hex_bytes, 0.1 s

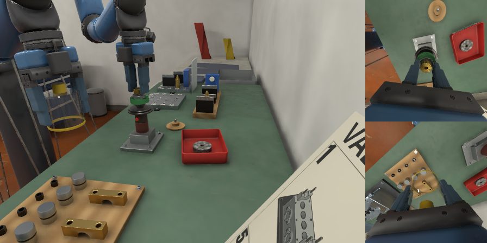R -239 160 447, 12 99 -8, 57 0 82, 71. L -128 164 654, 0 100 0, 83 0 -55, 35. Camera 340, -1 38 92, 100 2 0

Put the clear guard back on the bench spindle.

8008008008008008005F57FF8038077FF802525A19
